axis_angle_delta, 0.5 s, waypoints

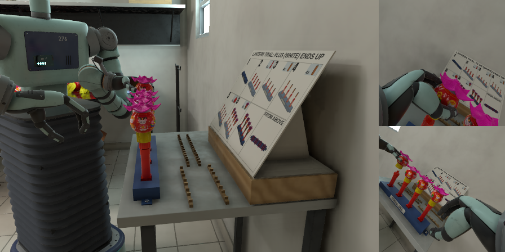R 622 -248 957, -2 45 -89, 47 79 39, 30, tips 13 18 105, 18 60 105, 4 61 105. L 452 102 986, 96 -14 -26, -15 -99 0, 50, tips 13 -7 104, 18 -69 105, 3 -70 105. Base. Camera 1096 -492 1107, -58 76 -28, 79 61 0

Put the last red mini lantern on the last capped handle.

right gripper: 3.0; thumb: 0.0 -0.1 0.0; index: 0.0 -0.1 0.0; middle: 0.0 0.0 0.0
left position: 0.2 0.1 -0.2; rotation: -0.09 -0.82 0.56 6.8; gripper: 3.5; thumb: 0.0 -1.1 -0.1; index: -0.1 0.7 -0.1; middle: 0.1 0.5 -0.1
base: 0.0 0.0 0.0
